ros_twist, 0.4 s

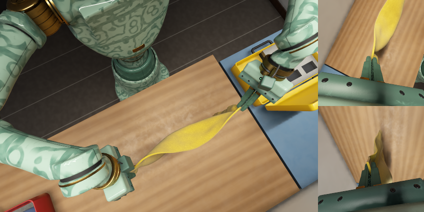R 574 -242 350, 29 12 -95, -96 4 -29, 3. L 578 135 354, 30 -46 -84, -95 -14 -27, 3. Base. Camera 545 -128 874, -17 10 -98, 51 86 -1

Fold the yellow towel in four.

right_twist: {linear: {x: -0.003, y: -0.001, z: -0.010}, angular: {x: 0.00, y: 0.00, z: 0.00}}
right_gripper: {position: 0.000}
left_twist: {linear: {x: -0.003, y: 0.000, z: -0.009}, angular: {x: 0.00, y: 0.00, z: 0.00}}
left_gripper: {position: 0.001}
cmd_vel: {linear: {x: 0.000, y: 0.000}, angular: {z: 0.000}}
